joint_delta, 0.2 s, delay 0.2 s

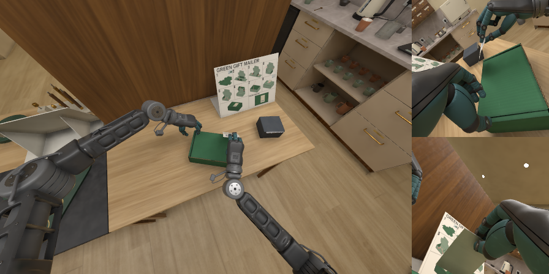R joints 0 20 -40 114 100 51 -95, 538 -118 961, 89 -12 -44, 43 -6 90, 0, tips 16 43 122, 23 52 125, 7 53 124, -10 43 56. L joints 70 38 -79 83 102 -51 -44, 583 69 927, 3 -11 -99, -21 97 -11, 35, tips 15 -22 125, 24 -72 125, 6 -72 125, -10 -40 66. Torso joints 357. Base. Head 0 60. Camera 227 0 1504, 50 0 -87, 0 -100 0

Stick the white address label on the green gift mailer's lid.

R506428443453429538501500t502524488i495481490m499489494r500500500 L500499500499500501500501t500500500i500500500m500500500r501500500 B500500500 E500500
